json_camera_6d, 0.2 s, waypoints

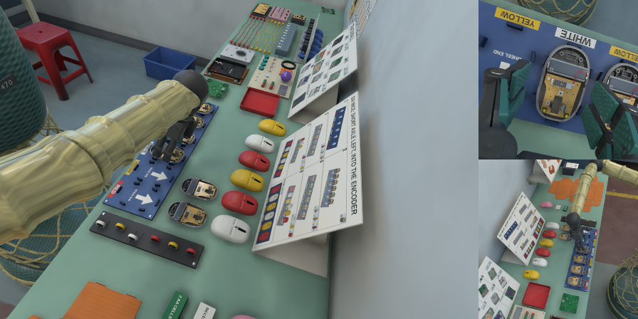R -209 -41 760, -42 52 74, 28 -71 65, 71. Camera 632, 13 -65 -75
{"arm": {"position": [-0.209, -0.041, 0.760], "rotation": [-0.863, -0.481, -0.153, 0.279, -0.708, 0.649], "gripper": 0.071}}

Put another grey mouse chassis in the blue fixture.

{"arm": {"position": [-0.179, -0.017, 0.736], "rotation": [-0.868, -0.469, -0.164, 0.262, -0.712, 0.651], "gripper": 0.074}}
